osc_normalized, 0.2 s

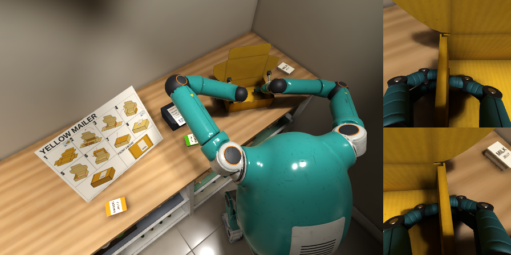R 558 -131 12, 60 -18 -78, -6 -98 17, 5, tips 0 -22 129, 12 1 131, -12 0 131. L 552 104 14, 64 5 -77, -1 -100 -8, 7, tips 0 11 128, 12 -15 131, -12 -13 131. Base. Camera -214 411 976, 52 -9 -85, -17 -98 0

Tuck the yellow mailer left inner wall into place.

[0.000, 0.000, 0.000, 0.000, 0.000, 0.000, 1.00, 0.000, 0.000, 0.000, 0.000, 0.000, 0.000, 0.000, 0.000, 0.000, -0.024, 0.005, 0.167, 0.000, 0.000, 0.000, 0.78, 0.000, 0.017, 0.004, 0.000, -0.017, 0.002, 0.000, -0.018, 0.003, 0.000, 0.000, 0.000]
